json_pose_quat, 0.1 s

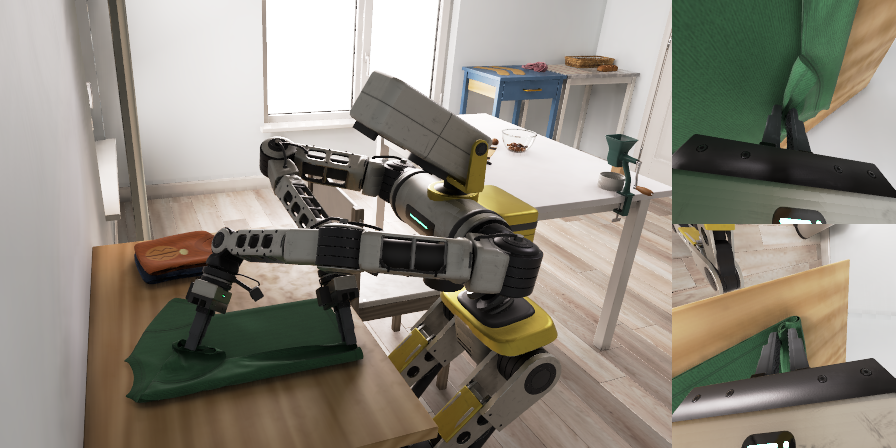R 275 45 25, 0 67 -75, 0 75 67, 13. L 575 -32 29, 47 43 -77, 38 69 61, 9. Base. Camera 659 933 710, -33 -85 -41, -94 35 3
{"right": {"position": [0.275, 0.045, 0.025], "rotation": [0.000, 0.003, 0.934, 0.357], "gripper": 0.013}, "left": {"position": [0.575, -0.032, 0.029], "rotation": [0.175, 0.264, 0.903, 0.289], "gripper": 0.009}, "base": [0.000, 0.000, 0.000]}

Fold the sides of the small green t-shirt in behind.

{"right": {"position": [0.275, 0.047, 0.027], "rotation": [0.000, 0.002, 0.934, 0.358], "gripper": 0.019}, "left": {"position": [0.576, -0.030, 0.031], "gripper": 0.016}}
